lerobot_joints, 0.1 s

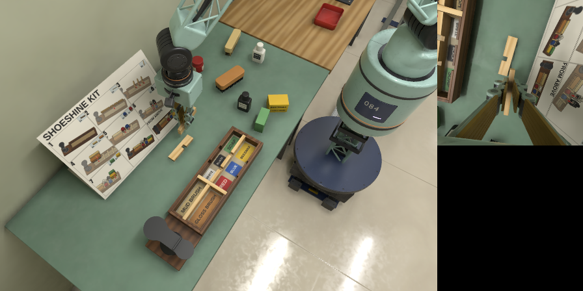R joints 43 47 98 0 34 -49, 628 -552 900, 1 -1 -100, 12 -99 1, 10. Torso joints 155. Camera 1062 -119 1814, -40 -27 -88, -55 83 0
{"j1.pos": 42.6, "j2.pos": 46.5, "j3.pos": 98.5, "j4.pos": -0.4, "j5.pos": 34.1, "j6.pos": -49.1, "grip.pos": 6, "t1.pos": 155.1}

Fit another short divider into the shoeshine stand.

{"j1.pos": 40.5, "j2.pos": 44.5, "j3.pos": 101.4, "j4.pos": -0.7, "j5.pos": 34.1, "j6.pos": -60.7, "grip.pos": 0, "t1.pos": 155.0}
